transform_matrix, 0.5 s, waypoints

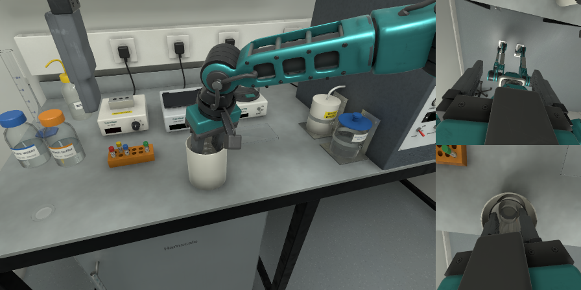R 545 -111 96, 30 8 -95, 28 -96 0, 40. L 336 85 340, 0 0 -100, 0 -100 0, 94. Camera 123 -23 428, 77 -21 -60, -26 -97 0
right matrix: 0.913 0.276 0.299 0.545 0.263 -0.961 0.085 -0.111 0.311 0.001 -0.950 0.096; gripper: 0.040
left matrix: 1.000 0.000 0.001 0.336 0.000 -1.000 -0.001 0.085 0.001 0.001 -1.000 0.340; gripper: 0.094

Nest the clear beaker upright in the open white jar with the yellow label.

right matrix: 0.914 0.275 0.298 0.545 0.263 -0.961 0.083 -0.111 0.309 0.002 -0.951 0.094; gripper: 0.030
left matrix: 1.000 0.000 0.000 0.336 0.000 -1.000 0.000 0.085 0.000 0.000 -1.000 0.339
